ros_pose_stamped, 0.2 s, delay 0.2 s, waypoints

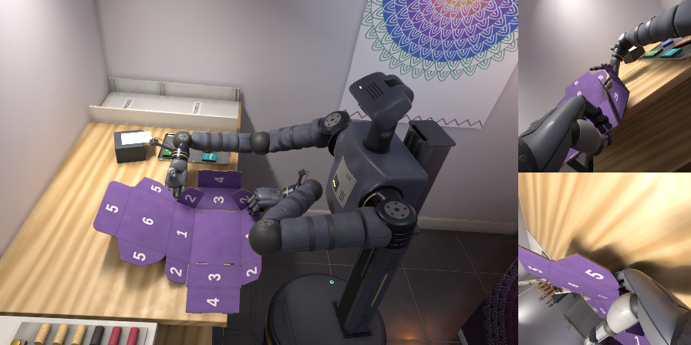R 650 -153 934, 0 98 18, 25 18 -95, 96, tips 15 -12 123, 21 106 124, 4 106 125, -13 107 122, -28 104 102. L 370 -90 892, 38 -15 -91, -89 19 -41, 5, tips 15 -34 124, 21 -54 125, 4 -53 125, -13 -50 122, -28 -51 109. Base. Camera 587 858 1834, -18 -76 -62, -98 15 9
right_pose: {position: {x: 0.6505, y: -0.1528, z: 0.9342}, orientation: {x: -0.633, y: -0.083, z: -0.098, w: 0.763}}
right_gripper: {position: 0.0960}
right_thumb: {thumb_x: 0.0150, thumb_y: -0.0123, thumb_z: 0.1230}
right_index: {index_x: 0.0214, index_y: 0.1062, index_z: 0.1240}
right_middle: {middle_x: 0.0040, middle_y: 0.1064, middle_z: 0.1253}
right_ring: {ring_x: -0.0126, ring_y: 0.1068, ring_z: 0.1218}
right_little: {little_x: -0.0281, little_y: 0.1044, little_z: 0.1022}
left_pose: {position: {x: 0.3700, y: -0.0896, z: 0.8921}, orientation: {x: -0.609, y: 0.765, z: -0.181, w: 0.107}}
left_gripper: {position: 0.0048}
left_thumb: {thumb_x: 0.0151, thumb_y: -0.0335, thumb_z: 0.1244}
left_index: {index_x: 0.0209, index_y: -0.0537, index_z: 0.1251}
left_middle: {middle_x: 0.0040, middle_y: -0.0531, middle_z: 0.1254}
left_ring: {ring_x: -0.0126, ring_y: -0.0502, ring_z: 0.1224}
left_little: {little_x: -0.0277, little_y: -0.0513, little_z: 0.1094}
base: {forward: 0.0000, left: 0.0000, turn_left: 0.000}

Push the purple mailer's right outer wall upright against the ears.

right_pose: {position: {x: 0.6465, y: -0.1521, z: 0.9362}, orientation: {x: -0.630, y: -0.098, z: -0.094, w: 0.765}}
right_thumb: {thumb_x: 0.0149, thumb_y: -0.0120, thumb_z: 0.1231}
right_index: {index_x: 0.0214, index_y: 0.1062, index_z: 0.1244}
right_middle: {middle_x: 0.0041, middle_y: 0.1062, middle_z: 0.1251}
right_ring: {ring_x: -0.0126, ring_y: 0.1060, ring_z: 0.1220}
left_pose: {position: {x: 0.3720, y: -0.0899, z: 0.8941}, orientation: {x: -0.611, y: 0.765, z: -0.176, w: 0.105}}
left_gripper: {position: 0.0000}
left_thumb: {thumb_x: 0.0196, thumb_y: -0.0702, thumb_z: 0.1068}
left_index: {index_x: 0.0200, index_y: -0.0363, index_z: 0.1167}
left_middle: {middle_x: 0.0049, middle_y: -0.0411, middle_z: 0.1195}
left_ring: {ring_x: -0.0117, ring_y: -0.0429, ring_z: 0.1191}
left_little: {little_x: -0.0271, little_y: -0.0501, little_z: 0.1093}
